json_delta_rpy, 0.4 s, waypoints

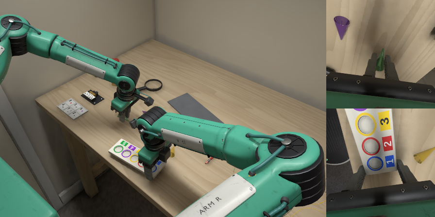R 490 -47 31, 1 -1 -100, 100 6 1, 70. L 599 204 35, -2 21 -98, -100 -7 0, 18. Camera 101 -391 750, 58 47 -66, 62 -79 -1

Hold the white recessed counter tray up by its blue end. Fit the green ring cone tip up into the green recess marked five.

{"right": {"position": {"x": 52.3, "y": -2.5, "z": 48.7}, "rotation": {"roll": 0.3, "pitch": 0.4, "yaw": -0.5}, "grip": 0.54}, "left": {"position": {"x": 20.2, "y": -9.5, "z": 48.0}, "rotation": {"roll": -11.0, "pitch": -0.8, "yaw": 3.4}, "grip": 0.12}}
